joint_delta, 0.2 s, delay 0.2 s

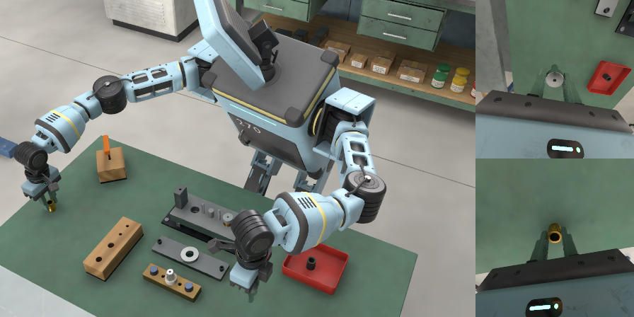R joints 116 37 -103 40 100 -80 -96, 651 -451 31, 0 -1 -100, 99 14 0, 25. L joints 130 38 -90 65 -84 102 -54, 620 316 225, 0 0 -100, -99 -14 0, 31. Torso joints 395. Base. Camera 1128 655 1212, -58 -43 -69, -60 80 0

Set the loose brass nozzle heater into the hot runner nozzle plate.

R558522469559518473532495 L500500500501500500500495 B500500500
